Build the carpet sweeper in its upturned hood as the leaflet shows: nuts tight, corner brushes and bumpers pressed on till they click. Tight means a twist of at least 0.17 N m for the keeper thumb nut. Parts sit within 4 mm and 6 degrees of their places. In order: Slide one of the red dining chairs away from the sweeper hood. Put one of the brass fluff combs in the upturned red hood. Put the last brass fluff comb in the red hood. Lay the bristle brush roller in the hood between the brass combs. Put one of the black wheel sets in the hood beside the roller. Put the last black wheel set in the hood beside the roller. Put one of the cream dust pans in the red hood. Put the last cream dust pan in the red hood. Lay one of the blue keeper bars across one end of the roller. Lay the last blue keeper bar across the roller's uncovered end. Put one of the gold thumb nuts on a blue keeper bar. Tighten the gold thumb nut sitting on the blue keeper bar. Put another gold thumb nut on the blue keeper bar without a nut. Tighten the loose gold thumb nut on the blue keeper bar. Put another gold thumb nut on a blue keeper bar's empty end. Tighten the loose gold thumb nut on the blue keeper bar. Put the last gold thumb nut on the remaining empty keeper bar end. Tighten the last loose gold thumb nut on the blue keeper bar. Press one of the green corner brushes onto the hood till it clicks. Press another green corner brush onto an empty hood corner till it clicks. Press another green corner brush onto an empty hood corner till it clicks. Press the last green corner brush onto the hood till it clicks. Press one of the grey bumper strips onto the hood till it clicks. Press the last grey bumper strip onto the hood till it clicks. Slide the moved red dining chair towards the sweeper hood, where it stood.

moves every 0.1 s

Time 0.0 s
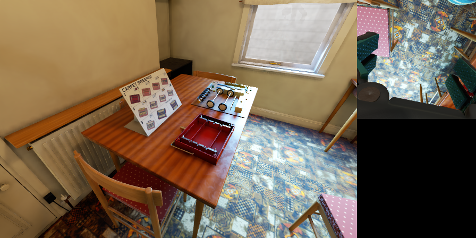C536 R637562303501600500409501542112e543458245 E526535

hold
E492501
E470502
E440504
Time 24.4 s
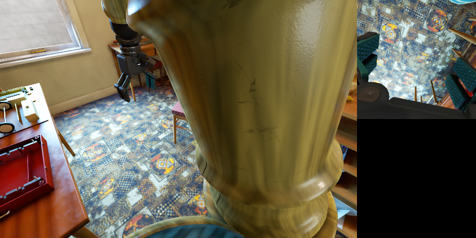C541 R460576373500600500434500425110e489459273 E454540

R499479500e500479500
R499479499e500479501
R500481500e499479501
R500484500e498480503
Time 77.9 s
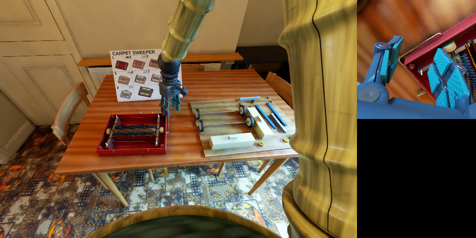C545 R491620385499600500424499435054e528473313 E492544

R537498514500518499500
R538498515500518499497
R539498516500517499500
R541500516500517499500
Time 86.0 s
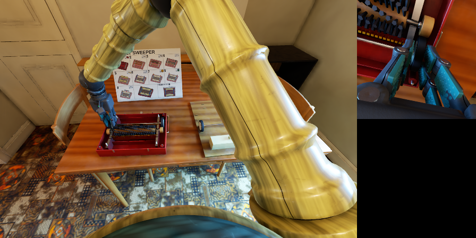C545 R413635377501600500400501494020e499505333 E492544

R499499499
R499493499
R501485500
R506475500
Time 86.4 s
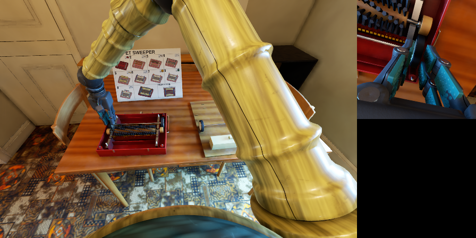C545 R414631376501600500400501494020e500503332 E492544

R514470499500499500505
R528474499
R542483499500499500504e538478499
R549491500
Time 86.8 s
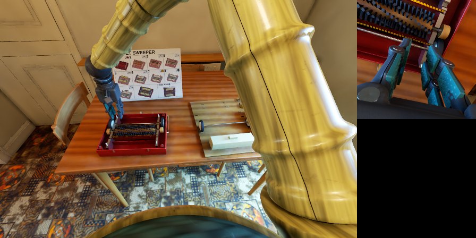C545 R428621376500600501400500493028e511494330 E492544

R551495500499499500503
R551498499
R552498499500499499503e539486498
R552499499
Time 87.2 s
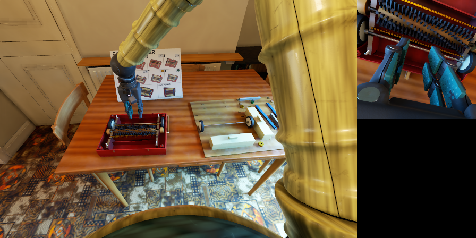C545 R451620376500600501400500492034e529486329 E492544

R552499500500499500500
R551499499
R552498499499499499506e540492495
R552498499e541494495
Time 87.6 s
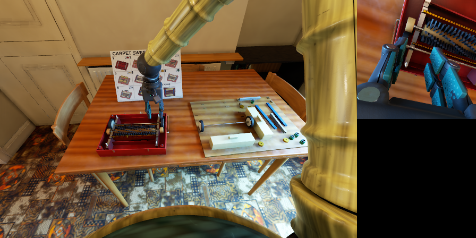C545 R474620376500600500400500490040e546481327 E492544

R552498500500499499500e539493493
R551498500e538494491
R551499499500499499505
R552499499
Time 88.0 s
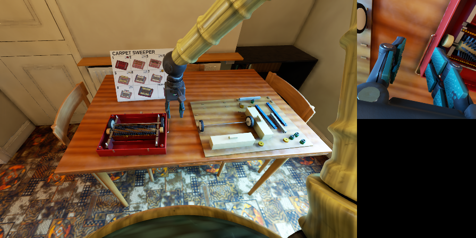C545 R497619377500600500401500489045e564479323 E492544

R552499500500499500500
R551499500e541500489
R550500499500499499505e539501489
R544503500e531502491
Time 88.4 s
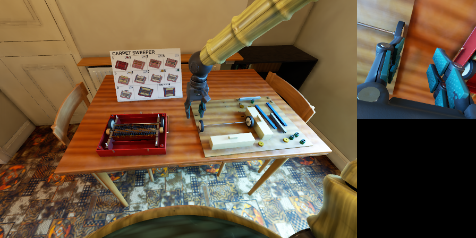C545 R519619376499600500401499487050e583478318 E492544

R535507499
R521508500
R509508501
R502506500
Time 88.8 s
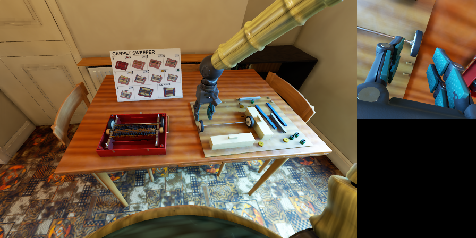C545 R527622377500600500401500487050e589480317 E492544

R500502500
hold
hold
hold
R500506499500500500484
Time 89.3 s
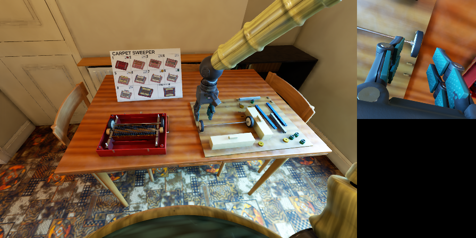C545 R527623377500600500401500487050e589480317 E492544

R500512499499500500473
R500516499
R499518500
R499517499e494507510
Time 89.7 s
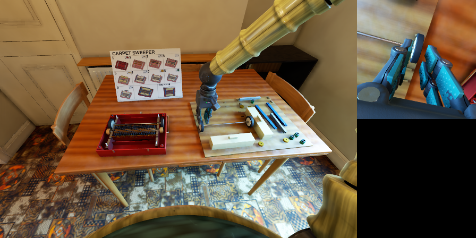C545 R527629376500600499401500487023e586482321 E492544

R499515499e495506509
R500513500e495505508
R500509500e496503506
R499505499e498502503
